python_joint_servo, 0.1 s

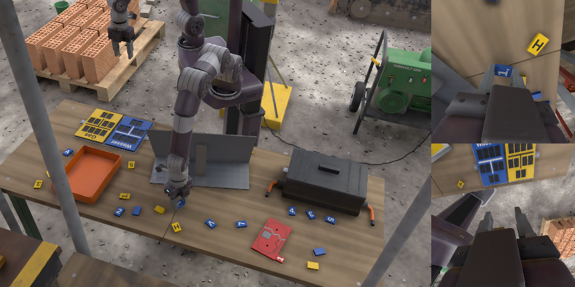R joints -11 6 9 113 0 52 -39, 383 -130 349, 0 0 -100, 77 -64 0, 50. L joints 42 50 26 84 0 19 66, 363 458 44, -1 0 -100, 95 31 -1, 37. Torso joints 837. Base. Camera 677 1357 1270, -32 -64 -69, -91 41 5
right.servo_j([-0.189, 0.103, 0.150, 1.981, -0.006, 0.907, -0.680])
right.gripper.move(0.050)
left.servo_j([0.733, 0.881, 0.462, 1.472, 0.000, 0.331, 1.155])
left.gripper.move(0.037)
torso.move(0.837)
base.move(0.000, 0.000, 0.000)

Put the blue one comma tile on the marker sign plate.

right.servo_j([-0.189, 0.104, 0.150, 1.980, -0.006, 0.907, -0.681])
left.servo_j([0.634, 0.890, 0.422, 1.426, 0.017, 0.410, 1.054])
left.gripper.move(0.026)
